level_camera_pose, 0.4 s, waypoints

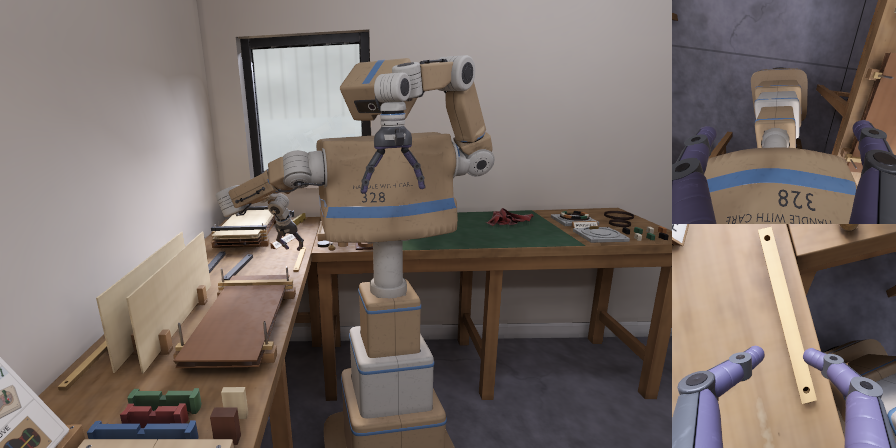R -211 603 1691, 12 90 42, 95 2 -33, 37, tips 0 -27 146, 0 26 147. L 134 222 1049, 0 100 0, -99 0 -11, 126, tips 0 75 146, 0 -74 147. Base. Camera 688, -1 29 96, 100 5 0
R447651673512590542595502467037t500500500i500500500 L534555512500600500401500489126t500500500i500500500 B500500500

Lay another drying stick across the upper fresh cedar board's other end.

R453652688503588547600500494037 L534555513500600500401500489126
